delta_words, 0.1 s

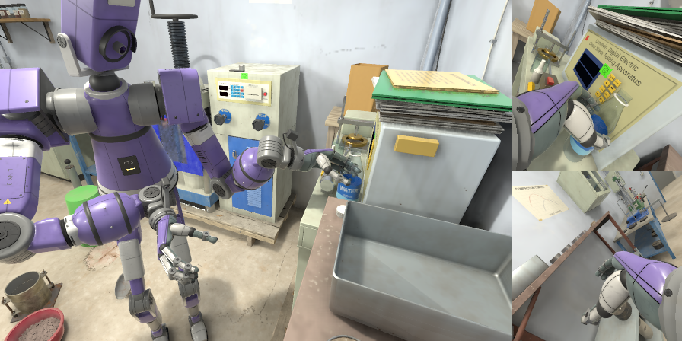R -121 434 394, 94 22 -27, -28 0 -96, 78, tips 15 0 125, 21 93 126, 4 93 125, -12 94 122. L 249 341 573, 74 34 -58, -62 0 -78, 52, tips 16 -10 125, 21 -77 125, 4 -77 126, -13 -76 122. Camera 442, 0 49 87, 100 1 0

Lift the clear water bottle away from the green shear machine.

R close 1t500500500i500500500m500500500r500499500 L up 1 close 18t501470495i500515497m500507498r500503500
